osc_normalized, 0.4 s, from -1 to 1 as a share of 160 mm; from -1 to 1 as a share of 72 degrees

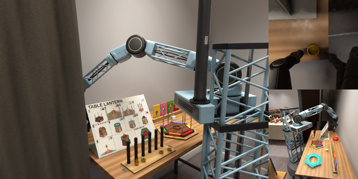R 395 790 852, 0 0 -100, -35 94 0, 62, tips 0 -44 176, 30 122 159, 0 41 178, -30 122 159. Base. Camera -819 628 1377, 96 -16 -21, -17 -99 -2

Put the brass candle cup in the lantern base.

[-0.002, 0.002, -0.132, 0.000, 0.000, 0.000, 0.46, 0.000, 0.072, 0.001, 0.000, 0.000, 0.000, 0.000, -0.077, 0.000, 0.000, 0.000, 0.000, 0.000, 0.000, 0.000]
